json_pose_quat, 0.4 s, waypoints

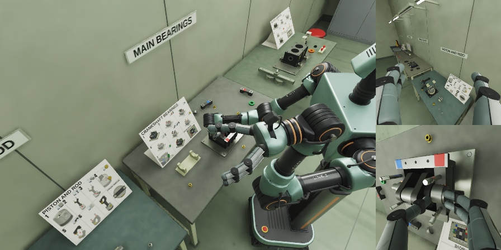R 546 -274 147, -24 -35 -91, 52 74 -42, 24, tips 0 -22 146, 12 18 145, -12 20 146. L 556 351 878, 95 25 -17, 25 -97 -6, 126, tips 0 75 145, 12 -74 147, -12 -74 147. Base. Camera 574 637 1315, 12 -63 -77, -99 -10 -7
{"right": {"position": [0.546, -0.274, 0.147], "rotation": [0.062, -0.291, -0.932, 0.208], "gripper": 0.024, "thumb": [0.000, -0.022, 0.146], "index": [0.012, 0.018, 0.145], "middle": [-0.012, 0.020, 0.146]}, "left": {"position": [0.556, 0.351, 0.878], "rotation": [0.103, -0.760, -0.078, -0.637], "gripper": 0.126, "thumb": [0.000, 0.075, 0.145], "index": [0.012, -0.074, 0.147], "middle": [-0.012, -0.074, 0.147]}, "base": [0.000, 0.000, 0.000]}

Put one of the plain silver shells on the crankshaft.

{"right": {"position": [0.546, -0.273, 0.152], "gripper": 0.030, "thumb": [0.000, -0.023, 0.145], "index": [0.012, 0.023, 0.146], "middle": [-0.012, 0.024, 0.147]}, "left": {"rotation": [0.103, -0.760, -0.077, -0.637]}}
